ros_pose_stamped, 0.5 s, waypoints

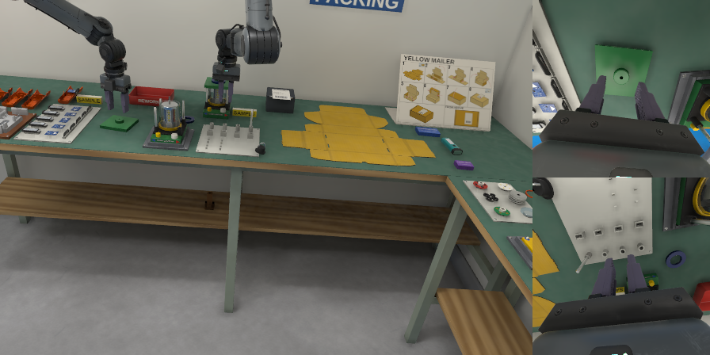R 242 -183 941, 0 0 -100, -1 100 0, 22. L 243 211 870, 0 0 -100, -26 -97 0, 50. Base. Camera -1240 -282 1501, 86 -5 -51, 0 -100 9
right_pose: {position: {x: 0.2424, y: -0.1834, z: 0.9408}, orientation: {x: 0.003, y: -1.000, z: -0.001, w: 0.001}}
right_gripper: {position: 0.0225}
left_pose: {position: {x: 0.2427, y: 0.2107, z: 0.8697}, orientation: {x: 0.992, y: -0.130, z: 0.000, w: 0.001}}
left_gripper: {position: 0.0499}
base: {forward: 0.0000, left: 0.0000, turn_left: 0.000}

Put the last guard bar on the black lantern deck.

right_pose: {position: {x: 0.2582, y: -0.2812, z: 0.9336}, orientation: {x: 0.002, y: -1.000, z: 0.001, w: 0.000}}
left_pose: {position: {x: 0.2427, y: 0.2110, z: 0.8697}, orientation: {x: 0.992, y: -0.130, z: 0.000, w: 0.001}}
